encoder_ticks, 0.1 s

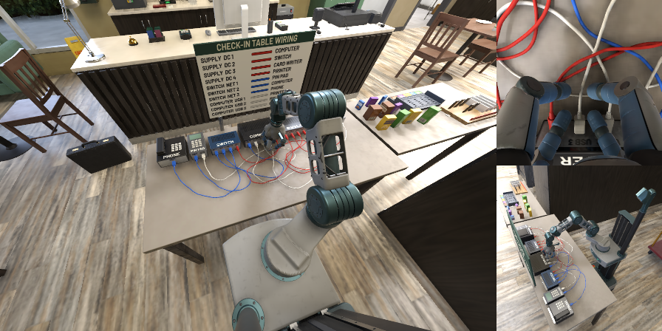R joints 66 -63 41 87 0 48 -49, 587 -177 32, 6 0 -100, 70 71 4, 39, tips 0 -28 158, 28 0 157, 0 30 157, -29 0 157. Torso joints 577. Base. Head -17 54. Camera 10 141 720, 56 -17 -81, -30 -95 0
2801,1333,2514,3044,2043,2596,1494,39,0,-28,158,28,0,157,0,30,157,-29,0,157,577,0,0,2048,1852,2662

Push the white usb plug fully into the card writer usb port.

2803,1331,2512,3046,2044,2594,1495,38,0,-28,158,27,0,157,0,29,158,-28,0,158,577,0,0,2048,1853,2662
